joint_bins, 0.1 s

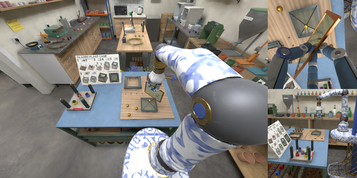R joints 19 -2 23 110 0 71 -131, 408 19 1162, 1 -2 -100, -70 71 -2, 0, tips 0 -9 147, 5 5 146, -6 5 145. Torso joints 583. Base. Head 0 49. Camera 19 152 1605, 66 0 -75, 0 -100 0

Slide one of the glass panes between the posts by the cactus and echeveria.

128 128 128 128 128 128 128 14 128 128 128 128 128 128 128 128 128 128 132 145 128 128 128
